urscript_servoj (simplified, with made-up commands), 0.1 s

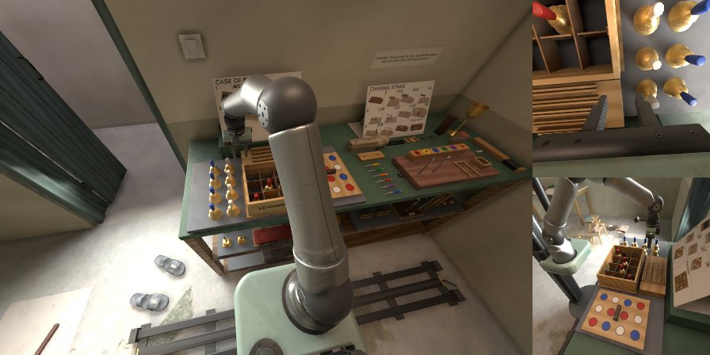R joints -10 34 6 87 -4 59 18, 592 143 160, -1 0 -100, 0 100 0, 40. Torso joints 516. Camera 7 136 702, 62 -12 -77, -18 -98 0
servoj([-0.1817, 0.6004, 0.1051, 1.5240, -0.0712, 1.0271, 0.3062])
rq_move(163)
set_torso([0.516])

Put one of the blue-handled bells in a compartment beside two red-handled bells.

servoj([-0.2589, 0.6726, 0.1086, 1.4050, -0.0768, 1.0709, 0.3810])
